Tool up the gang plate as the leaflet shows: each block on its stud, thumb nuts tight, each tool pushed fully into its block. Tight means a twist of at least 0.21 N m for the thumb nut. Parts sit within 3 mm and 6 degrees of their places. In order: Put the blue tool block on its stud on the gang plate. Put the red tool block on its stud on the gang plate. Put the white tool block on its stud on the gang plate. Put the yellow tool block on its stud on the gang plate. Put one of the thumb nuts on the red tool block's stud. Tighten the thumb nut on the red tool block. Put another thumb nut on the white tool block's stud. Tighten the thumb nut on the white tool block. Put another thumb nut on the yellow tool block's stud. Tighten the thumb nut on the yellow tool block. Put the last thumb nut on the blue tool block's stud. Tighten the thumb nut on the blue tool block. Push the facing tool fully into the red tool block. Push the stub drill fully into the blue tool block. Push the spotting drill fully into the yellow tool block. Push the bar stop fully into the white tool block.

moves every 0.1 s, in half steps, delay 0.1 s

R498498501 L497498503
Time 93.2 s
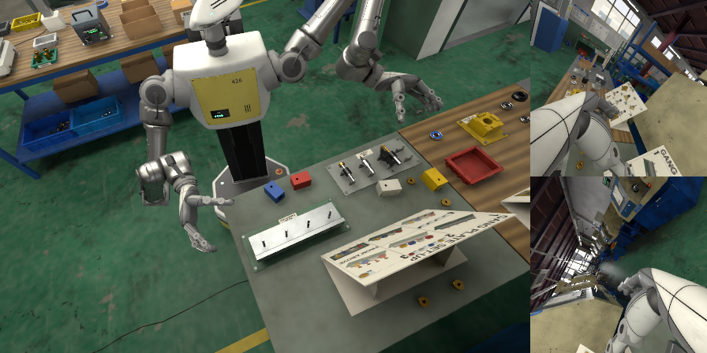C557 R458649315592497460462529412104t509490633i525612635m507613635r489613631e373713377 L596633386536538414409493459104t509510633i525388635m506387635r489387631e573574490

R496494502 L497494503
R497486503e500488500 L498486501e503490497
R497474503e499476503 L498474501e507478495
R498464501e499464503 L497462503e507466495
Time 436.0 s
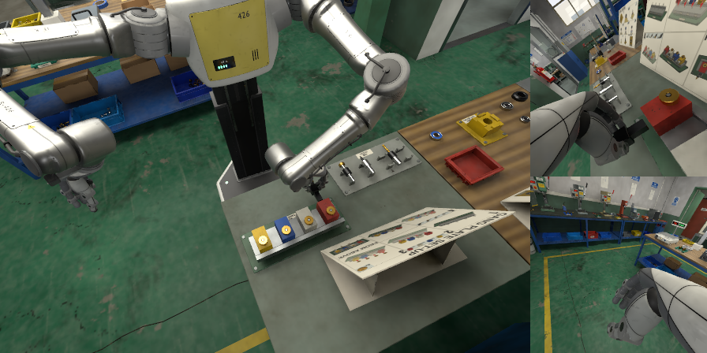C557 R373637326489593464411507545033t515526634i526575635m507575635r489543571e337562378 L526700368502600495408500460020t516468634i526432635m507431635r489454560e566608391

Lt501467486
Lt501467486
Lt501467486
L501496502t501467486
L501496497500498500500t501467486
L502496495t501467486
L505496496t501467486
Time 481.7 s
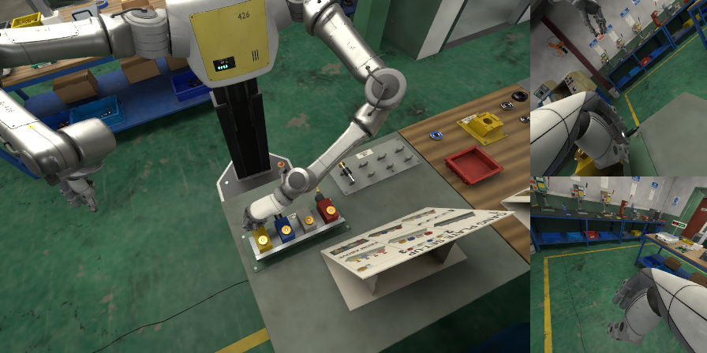C557 R373637326489593464411507545033t515526634i526575635m507575635r489543571e337563378 L474701335475595481587531538020t515472634i526437636m507436635r489454560e572624399

L504496494t498472491
L505496496t498472491
Lt498472491
Lt498473491
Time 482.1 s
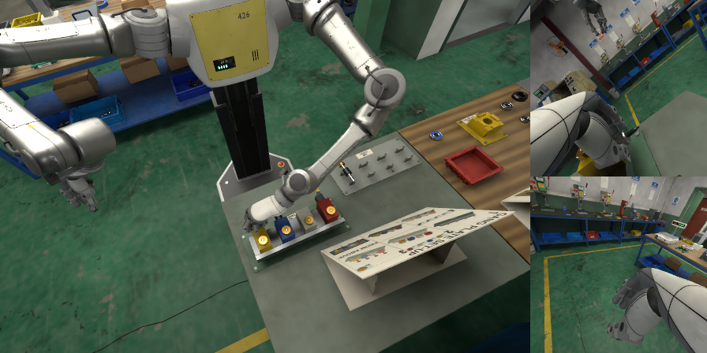C557 R373637327489593464411507545033t515526634i526575635m507575635r489543571e337563378 L474701334475595481587531538020t515472634i526437636m508436635r489454560e572624399

Lt498472491
Lt498472491
L501498502t498472491
Lt498472491
L503498501500500500500t498472491
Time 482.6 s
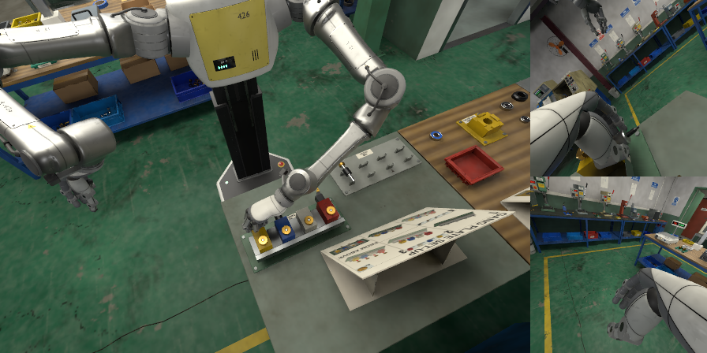C557 R373637326489593464411507545033t515526634i526575635m507575635r489543571e337563378 L474701334475595481587531538020t515472634i526437636m508436635r489454560e572624399

Lt498472490
L501496502t498473491
Lt498473491
Lt499472491
Lt499472491
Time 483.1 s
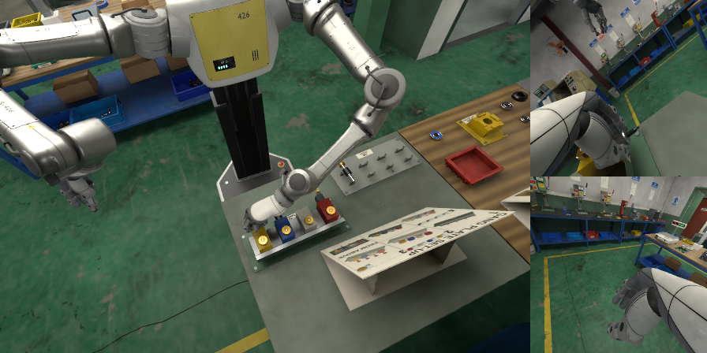C557 R373637326489593464411507545033t515526634i526575635m507575635r489543571e337563378 L474701334475595481587531538020t515472634i526437636m508436635r489454560e572623399

Lt499472490
Lt499472490
Lt499472491
Lt499472491
L501498502t499478493i498511496m499509496
L502498499t499491498i499504499m499503499
L503498497t500501500i500499500m500499500
L505498496
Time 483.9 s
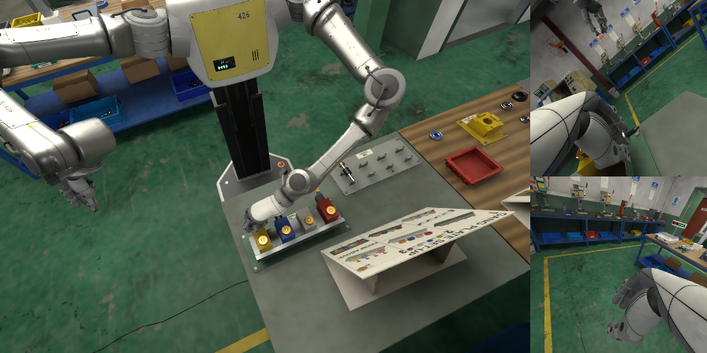C557 R373637327489593464411507545033t515526634i526575635m507575635r489543571e337563378 L474701334475595481587531538021t515473634i526436636m507436635r489454560e571623399

Li500499500m500499500
Lt500500499i500499500m500498500
Lt500502500i500497500m500496500
Lt499505500i500493500m500490500r500501503
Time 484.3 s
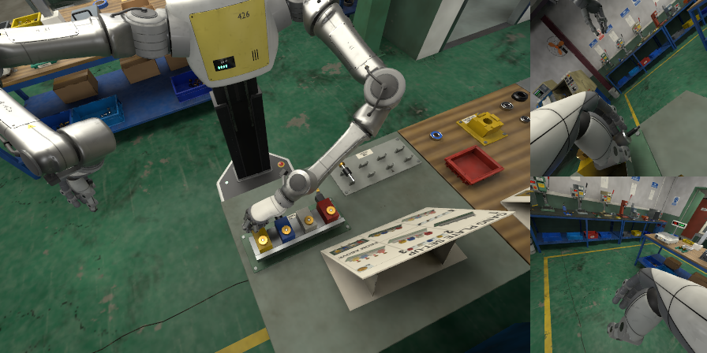C557 R373637327489593464411507545033t515526634i526575635m507575635r489543571e337563378 L475701334475595481587531538024t514475634i526434636m508435635r489454560e571623399

Li499490499m499487500r500501506
Lt500501500m499487500r500501506
Lt500498500m498492500r500501506
Lt501496500i500499500m499500500r500501505
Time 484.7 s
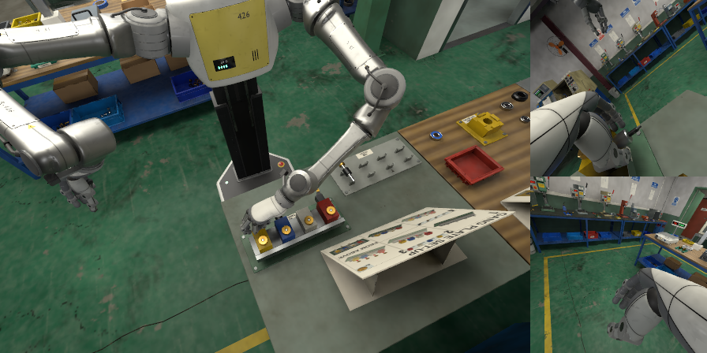C557 R373637326489593464411507545033t515526634i526575635m507575635r489543571e337563378 L475701333475595481587531538039t514479634i526425635m507422635r489455565e571623399

Lm500504501r500501504
Lt500497500
Lm501503500
Lr500500501
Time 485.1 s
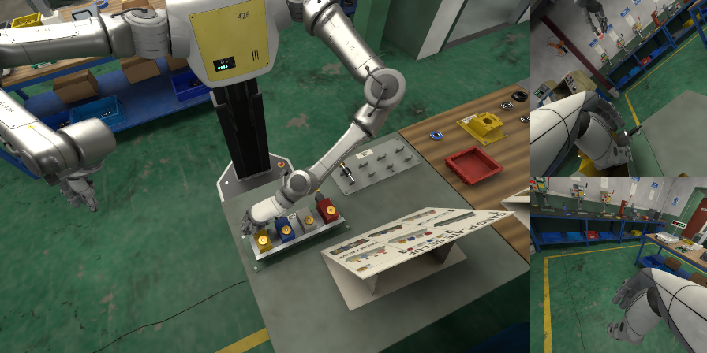C557 R373637326489593464411507545033t515526634i526575635m507575635r489543571e337563378 L475701333475595481587531538035t514475634i526424635m507423635r489456571e571623399

Lm500501500
hold
L502494506
L501488508t500499500m500501500
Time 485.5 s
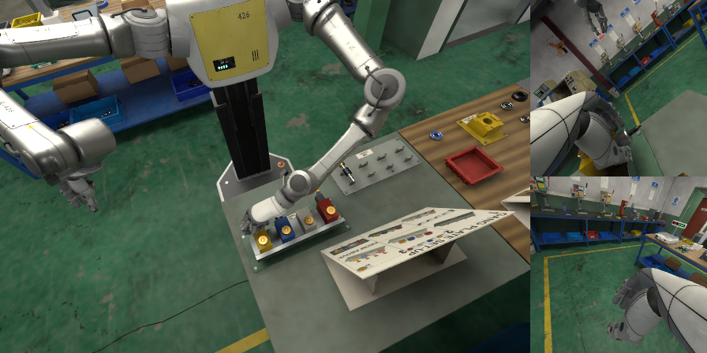C557 R373637326489593464411507545033t515526634i526575635m507575635r489543571e337563378 L475701333475595481587531538034t514475634i526424635m507424635r489456571e571623399

L503476512
L509466516t500502500i500498500m500499499
L521456524t499503500i500497500m500497499
L533450532m500497500
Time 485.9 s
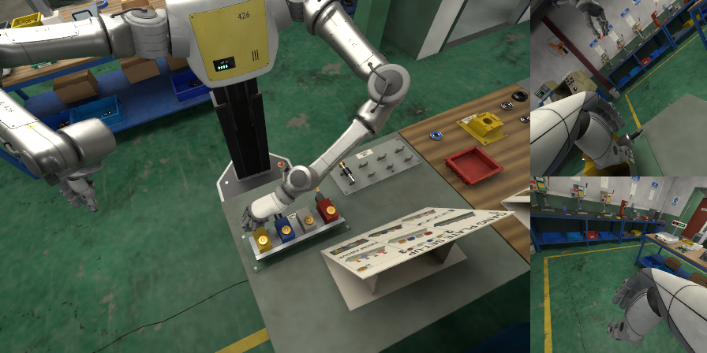C557 R373637326489593464411507545033t515526634i526575635m507575635r489543571e337563378 L476697335475595481587531538034t514474634i526424635m507424635r489456571e574620399

L552452542498500501500
L568460550499502503500
L583472555500502504500
L592482557
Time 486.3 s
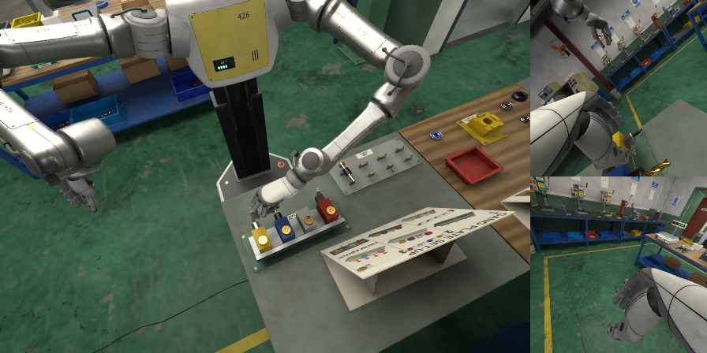C557 R373637326489593464411507545033t515526634i526575635m507575635r489543571e337563378 L488687344474594480587532538039t514477634i526421635m507421635r489456571e590611410

L596492560500500504500
L597498562
L597502562500502504500
L598502561
